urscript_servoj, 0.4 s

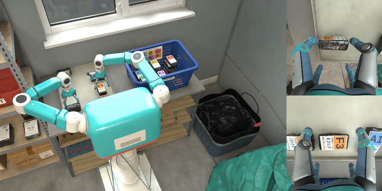R joints 104 20 -91 66 -71 73 -71, 520 21 101, 1 10 -99, 70 -71 -7, 126, tips 0 -73 123, 73 0 123, 0 73 123, -73 0 123. L joints 86 75 -73 123 -81 86 23, 392 266 133, 0 1 -100, 73 -69 0, 100, tips 0 56 123, 57 0 123, 0 -57 123, -57 0 123. Torso joints 336. Base. Camera -848 212 1447, 62 -25 -75, -37 -93 0
servoj([1.8176, 0.3571, -1.5813, 1.1448, -1.2377, 1.2795, -1.2457]) # right
rq_move(0) # right
set_thumb([0.000, -0.073, 0.123]) # right
set_index([0.073, 0.000, 0.123]) # right
set_middle([0.000, 0.073, 0.123]) # right
set_ring([-0.073, 0.000, 0.123]) # right
servoj([1.5057, 1.3139, -1.2696, 2.1547, -1.4134, 1.4959, 0.4062]) # left
rq_move(53) # left
set_thumb([0.000, 0.056, 0.123]) # left
set_index([0.057, 0.000, 0.123]) # left
set_middle([0.000, -0.057, 0.123]) # left
set_ring([-0.057, 0.000, 0.123]) # left
set_torso([0.336])
set_base([0.000, 0.000, 0.0000])

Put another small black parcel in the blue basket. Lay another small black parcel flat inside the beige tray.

servoj([1.7301, 0.3168, -1.6256, 1.1325, -1.2941, 1.2005, -1.2252]) # right
set_thumb([0.000, -0.074, 0.123]) # right
servoj([1.3866, 1.2728, -1.3244, 2.1645, -1.5630, 1.4018, 0.3995]) # left
set_thumb([0.000, 0.057, 0.123]) # left
set_ring([-0.057, 0.000, 0.122]) # left
